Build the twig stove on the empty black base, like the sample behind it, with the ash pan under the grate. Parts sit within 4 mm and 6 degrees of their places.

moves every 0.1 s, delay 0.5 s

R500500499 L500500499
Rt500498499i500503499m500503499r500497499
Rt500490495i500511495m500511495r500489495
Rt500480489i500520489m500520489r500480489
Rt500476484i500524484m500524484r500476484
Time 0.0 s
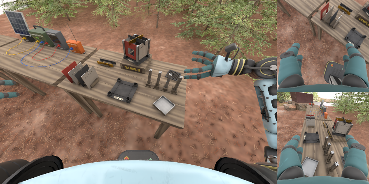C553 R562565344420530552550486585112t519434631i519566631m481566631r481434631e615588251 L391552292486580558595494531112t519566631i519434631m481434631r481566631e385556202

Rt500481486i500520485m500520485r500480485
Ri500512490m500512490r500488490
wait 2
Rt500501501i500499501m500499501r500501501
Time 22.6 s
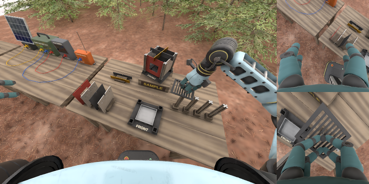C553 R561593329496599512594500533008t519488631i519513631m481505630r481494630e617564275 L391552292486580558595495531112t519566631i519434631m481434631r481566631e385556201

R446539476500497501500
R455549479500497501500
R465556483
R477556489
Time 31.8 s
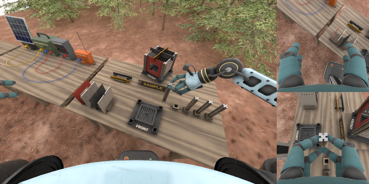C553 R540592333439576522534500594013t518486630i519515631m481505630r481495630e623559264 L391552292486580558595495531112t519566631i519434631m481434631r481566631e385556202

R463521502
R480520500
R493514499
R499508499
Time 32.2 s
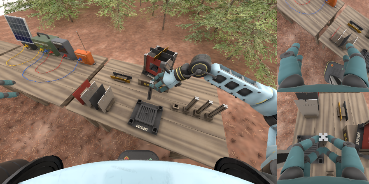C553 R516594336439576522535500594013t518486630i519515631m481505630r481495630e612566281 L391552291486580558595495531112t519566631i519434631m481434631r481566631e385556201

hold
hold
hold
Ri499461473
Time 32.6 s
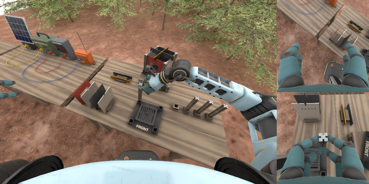C553 R507600337438575523535500594013t518486630i519515631m481505630r481495630e606570286 L391552291486580558595494531112t519566631i519434631m481434631r481566631e386556201

hold
R501500498501502500500
R500502498502503500500
R500505498
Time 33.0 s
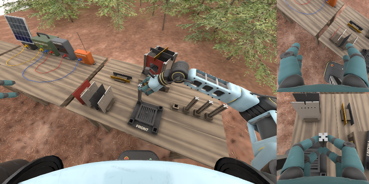C553 R506601337438575523535500594013t518486630i519515631m481505630r481495630e606571286 L391552291486580558595494531112t519566631i519434631m481434631r481566631e386556201

R500507498501502501500
R500509498
R501510498
R501511499
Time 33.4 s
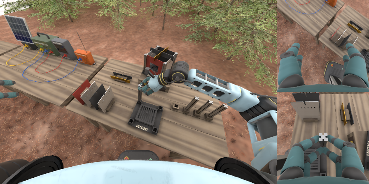C553 R507601337439575524536499593013t518486630i519515631m481505630r481495630e606571286 L391552291486580558595494531112t519566631i519434631m481434631r481566631e386556201

R501512499
R501512499
R501511499
hold
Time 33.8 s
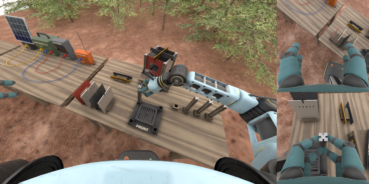C553 R506605337439575526538499593013t518486630i519515631m481505630r481495630e606572285 L391552291486580558595494531112t519566631i519434631m481434631r481566631e386556201

hold
hold
R501500499t500518492i499468482m500473482r500527482
R501498499t500506498i500488496m500490495r500510495
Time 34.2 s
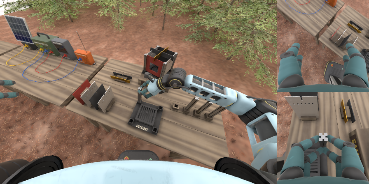C553 R506609337439575526538499593013t518486630i519515631m481505630r481495630e606574284 L391552291486580558595494531112t519566631i519434631m481434631r481566631e386556201

R501493499t500499500i500501500m500501500r500499500
R501486499t500497500i500503500m500503500r500497500
R500476499t500496500i500505500m500505500r500495500
R500470498t500482500i500517499m500522500r500478500
R500470498i500514500m500522501r500478501
R500473499t500490501i500509500
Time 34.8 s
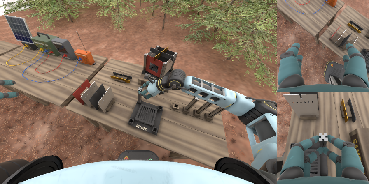C553 R506610337439575526538499593014t518486630i519516631m481505630r481495630e606574284 L391552291486580558595494531112t519566631i519434631m481434631r481566631e386556202

R501482500m500509500r500491500
R501490499
hold
Rm500501500
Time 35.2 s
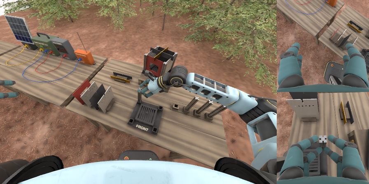C553 R506602337439574526538499593036t518474631i519526631m481517631r481483631e606571286 L391552291486580558595494531112t519566631i519434631m481434631r481566631e386556202

hold
hold
hold
hold
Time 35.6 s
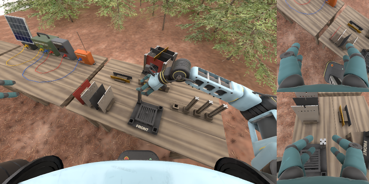C553 R506597337439575526538499593046t518468631i519531631m481530631r481470631e606570287 L391552292486580558595494531112t519566631i519434631m481434631r481566631e386556202

hold
B495497500
B485490500
B472480500
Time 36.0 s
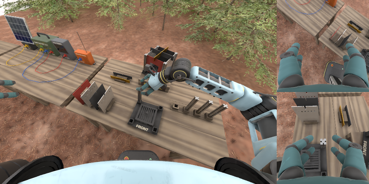C553 R506597337439575526538499593046t518469631i519531631m481530631r481469631e606569287 L391552291486580558595494531112t519566631i519434631m481434631r481566631e386556202

B462473499
B455469499
B454468499
B458470500
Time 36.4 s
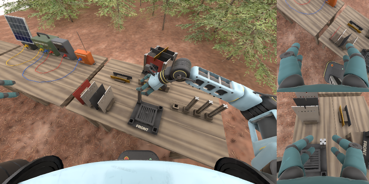C553 R506597336439575526538499593046t518469631i519531631m481530631r481469631e608569284 L391553291486581557595494531112t519566631i519434631m481434631r481566631e387556199

B467477499
B478485499
hold
hold
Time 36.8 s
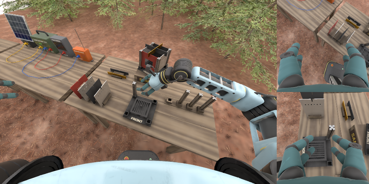C553 R507596336438574526538499593046t518469631i519531631m481530631r481469631e608569284 L391552291486580558595495531112t519566631i519434631m481434631r481566631e387556199

hold
hold
hold
hold
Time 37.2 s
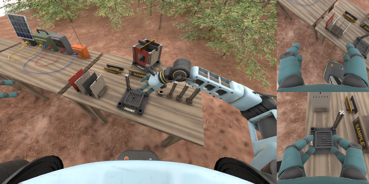C552 R506596337438574526538499593046t518469631i519531631m481530631r481469631e605570288 L390552292486580558595495531112t519566631i519434631m481434631r481566631e384556203

hold
hold
hold
hold
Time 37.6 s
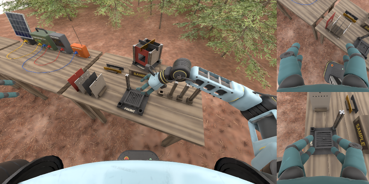C553 R506597337439575526538499593046t518469631i519531631m481530631r481469631e607569286 L391553291486581558595494531112t519566631i519434631m481434631r481566631e386556201

hold
R502499499
R509499501
R519498504
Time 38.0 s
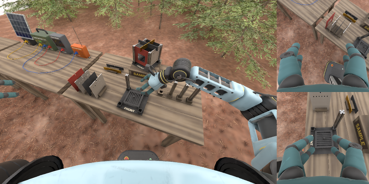C553 R506597337439575526538499593046t518469631i519531631m481530631r481469631e606569287 L391552292486580558595494531112t519566631i519434631m481434631r481566631e385556202

R535496509500499500500
R549495512
R559494515
R564493516499499500500
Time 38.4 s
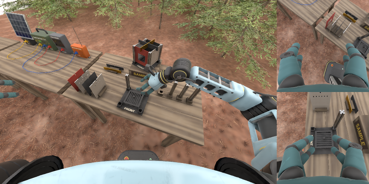C553 R506597337439575526538499593046t518469631i519531631m481530631r481469631e606569286 L391552291486580558595494531112t519566631i519434631m481434631r481566631e386556202

R566493517499498500500
R566493517
R566495517499498499500
R566497518
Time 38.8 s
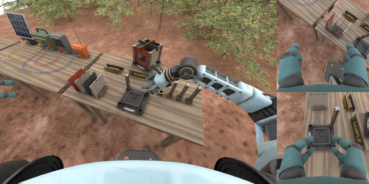C553 R515596339439575526537499593046t518469631i519531631m481530631r481469631e611568282 L391552291486580558595494531112t519566631i519434631m481434631r481566631e386556201

R565503517500499499500
R561509516500499499500
R548517512
R533522508
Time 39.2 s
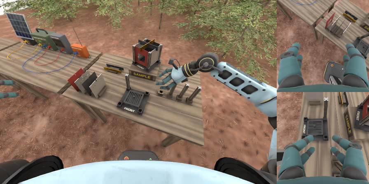C553 R538594346438575524535500594046t518469631i519531631m481530631r481469631e619564272 L391552292486580558595494531112t519566631i519434631m481434631r481566631e385556202

R518522504
R508518501
hold
hold
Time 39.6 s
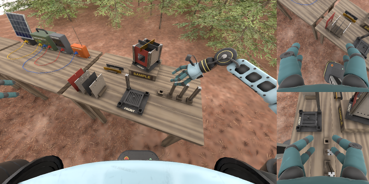C553 R556594351438575523534500594046t518469631i519531631m481530631r481469631e620563269 L391552292486580558595494531112t519566631i519434631m481434631r481566631e385556202

R500501499500500500500
R500500499
R500500499
hold
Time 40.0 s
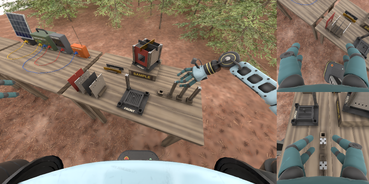C553 R565601353438575522534500594046t518469631i519531631m481530631r481469631e621564268 L391552292486580558595495531112t519566631i519434631m481434631r481566631e385556202

R500502499t500505500i500495500m500495500r500505500
R500506499
R500512499t500506500i500495500r500505500
R500519499t500506500i500495500m500495500r500505500
R499521499t500506500i500495500m500495500r500505500
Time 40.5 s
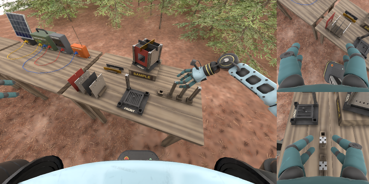C553 R565602353438575522534500594046t518469631i519531631m481530631r481469631e621564268 L391552292486580558595495531112t519566631i519434631m481434631r481566631e385556202

R499520499t500506500i500495500m500495500r500505500
R500514499t500506500i500495500m500495500r500505500
R500509499t500506500i500495500m500495500r500505500
Rt500506500i500495500m500495500r500505500
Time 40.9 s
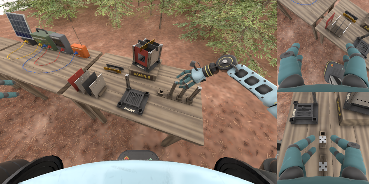C553 R565606353438575522534500594035t518475631i519526631m481526631r481474631e620565268 L391552292486580558595495531112t519566631i519434631m481434631r481566631e385556202

Rt500506500i500495500m500495500r500505500
Rt500501500i500495500m500495500r500505500
Ri500500499m500495500r500505500
Ri500500499m500495500r500505500
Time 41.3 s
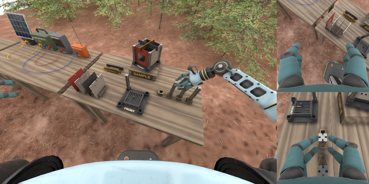C553 R565611353438575522534500594021t518483631i519520631m481520631r481480631e620567268 L391552292486580558595495531112t519566631i519434631m481434631r481566631e385556202

Rm500495500r500505500
R500499499m500495500r500505500
Rm500495500r500505500
Rm500495500r500505500
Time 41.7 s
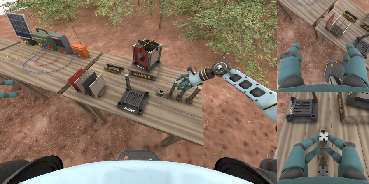C553 R564612353438575522534500594017t518484632i519518632m481514631r481486631e620567268 L391552292486580558595495531112t519566631i519434631m481434631r481566631e385556202

Rt500502499m500497500r500503500
Rt500512495i500484494m500486493r500514493
Rt500522489i500469484m500473481r500527481
Rt500527484i500460475m500465471r500535471
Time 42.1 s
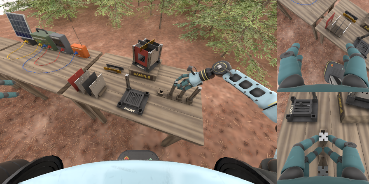C553 R564612353438575522534500594018t518485632i519519631m481509631r481491631e620567268 L391552292486580558595495531112t519566631i519434631m481434631r481566631e385556202

Rm500466472r500534472
Rt501525486m500466473r500534473
hold
Ri500461475
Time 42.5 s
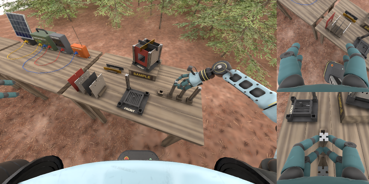C553 R564612353438575522534500594014t518487630i519518630m481505630r481495630e620567268 L391552292486580558595495531112t519566631i519434631m481434631r481566631e385556202

hold
hold
R500489498
R500480498
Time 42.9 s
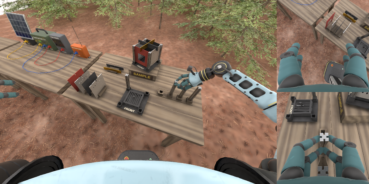C553 R564612353438575522534500594013t518488630i519517630m481505630r481495630e620567268 L391552291486580558595495531112t519566631i519434631m481434631r481566631e385556201

R499467499
R497459498
R485458499e499489508
R470463499e496492512
R453473500
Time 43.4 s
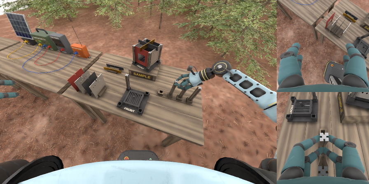C553 R564611353438576522534500594013t519488630i519517630m481505630r481495630e620567267 L391552291486580558595495531112t519566631i519434631m481434631r481566631e385556201

R441482500
R434490500
R432494500
R432499500
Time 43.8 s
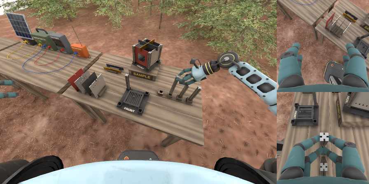C553 R561598353438576522534500594013t519488630i519517630m481505630r481495630e620563269 L391552291486580558595495531112t519566631i519434631m481434631r481566631e385556202

R435504500
R447511500t500524487i501460474
R461517499
R478518499
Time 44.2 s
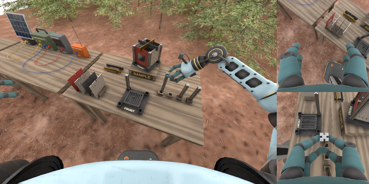C553 R541594354439576522534500594013t519488630i519517630m481505630r481495630e615565278 L391552291486580558595495531112t519566631i519434631m481434631r481566631e385556201

R491515498
R498509499
hold
hold
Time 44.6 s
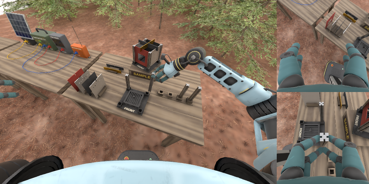C553 R524596354439576522534500594013t519488630i519517630m481505630r481495630e609567285 L391552291486580558595495531112t519566631i519434631m481434631r481566631e386556201

hold
hold
hold
hold
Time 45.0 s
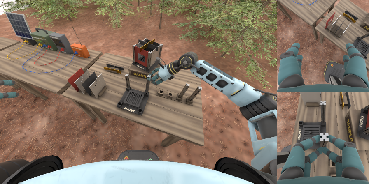C553 R520601354438576522534500594013t519488630i519517630m481505630r481495630e606570286 L391552291486580558595495531112t519566631i519434631m481434631r481566631e386556201

R501500497502501499500
R500503496504502498500
R500506497504502498500i501461473
R500507497i501461473
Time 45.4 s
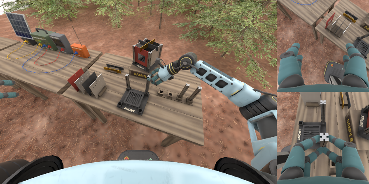C553 R520601354438576522534500594013t519488630i519517630m481505630r481495630e606570286 L391552291486580558595494531112t519566631i519434631m481434631r481566631e386556201

R501508498i501460473
R501509499t500524488i501461474
R501511499i501461474
R501512499i501461473
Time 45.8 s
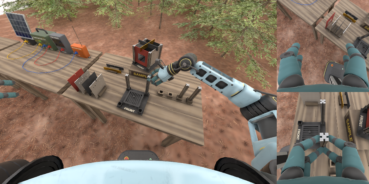C553 R520602354440576524535498594013t519488630i519517630m481505630r481495630e606570286 L391552291486580558595494531112t519566631i519434631m481434631r481566631e386556201

R501512498t500524487i501461473
R501510498i501461473
R501507499i501461473
R501503499i501461473
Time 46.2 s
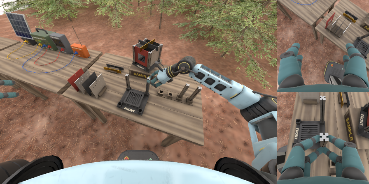C553 R520606354440576526536496593013t519488630i519517630m481505630r481495630e607571285 L391552291486580558595494531112t519566631i519434631m481434631r481566631e386556201

Ri502461473
Ri502461473
Ri502461473
Ri502461473
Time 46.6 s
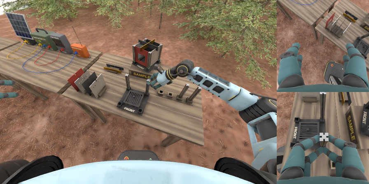C553 R520609354440576526536496593013t519488630i519517630m481505630r481495630e606572285 L391552291486580558595494531112t519566631i519434631m481434631r481566631e386556201

R500500499t500513495i501478490m500481489r500519489
R500499499t499500500i500501500m500499500r500499500
R500494499t500498500i500502500m500502500r500498500
R501486499t500496500i500504500m500504500r500496500
R502475499t500489500i500509500m500515500r500486500
R505464498t500481500i500519500m500523501r500478501
R516459497t500486500i500513500
R533462495i500505500m500513500r500487500
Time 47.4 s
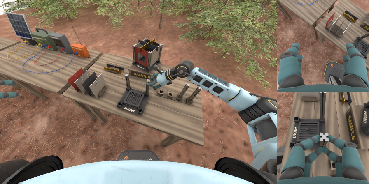C553 R520610354440576526536496593014t519487631i519518631m481505630r481494630e606573285 L391552291486580558595494531112t519566631i519434631m481434631r481566631e386556201

R551470494499499500500i500498500
R563479493499499501500e528482470
R570487492498499501500
R572492491m500501500r500499500
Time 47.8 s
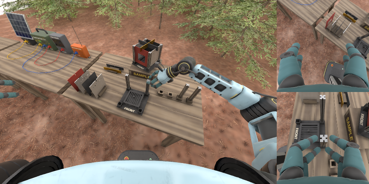C553 R521602354440576526536496593042t518473631i519531631m481522631r481478631e608569285 L391552291486580558595494531112t519566631i519434631m481434631r481566631e386556201

R573497491498499501500
R573500491
R573505491
R572510492499499500500
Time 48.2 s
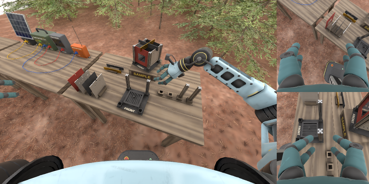C553 R536593352440576525535497594047t518469631i519532631m481530631r481470631e616564277 L391552291486580558595494531112t519566631i519434631m481434631r481566631e386556201

R564517492499499500500
R549523494499499500500
R532526495
R516523497
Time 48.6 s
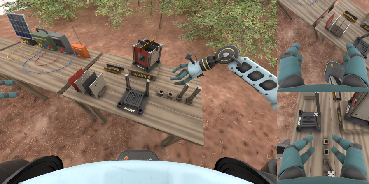C553 R556591350439576524535498594047t518469631i519532631m481531631r481469631e621561268 L391552292486580558595494531112t519566631i519434631m481434631r481566631e385556202

R507516499
R502508499
hold
hold
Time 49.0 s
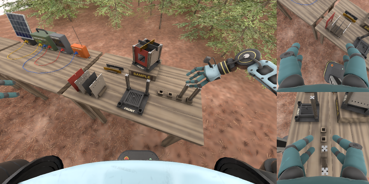C553 R578597348438575522533500594047t518469631i519532631m481531631r481469631e624559260 L391552292486580558595494531112t519566631i519434631m481434631r481566631e385556202

hold
hold
hold
hold
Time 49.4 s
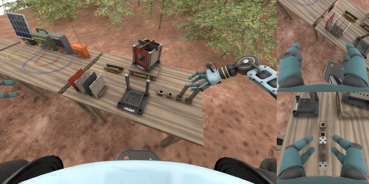C553 R581602348438575522533500594047t518469631i519532631m481531631r481469631e625560260 L391552292486580558595495531112t519566631i519434631m481434631r481566631e385556202

R499500499
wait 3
R500504499t500504500i500495500m500495500r500505500
R500509499
R500516499t500504500i500495500m500495500r500505500
R500521499t500504500i500495500m500495500r500505500
R500521499t500504500i500495500m500495500r500505500
R500518499t500504500i500495500m500495500r500505500
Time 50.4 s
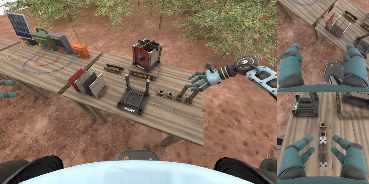C553 R581602347438576522533500594047t518469631i519532631m481531631r481469631e625560260 L391552292486580558595495531112t519566631i519434631m481434631r481566631e385556202

R500511499t500504500i500495500m500495500r500505500
Rt500504500i500495500m500495500r500505500
R500502499t500504500i500495500m500495500r500505500
Rt500504500i500495500m500495500r500505500
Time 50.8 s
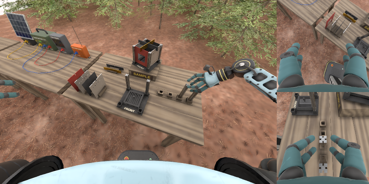C553 R581608347438576522533500594035t518474631i519526631m481525631r481475631e624561260 L391552292486580558595495531112t519566631i519434631m481434631r481566631e385556202

Rt500504500i500495500m500495500r500505500
Rt500504500i500495500m500495500r500505500
Rt500504500i500498500m500495500r500505500
Rt500499500i500500499m500495500r500505500
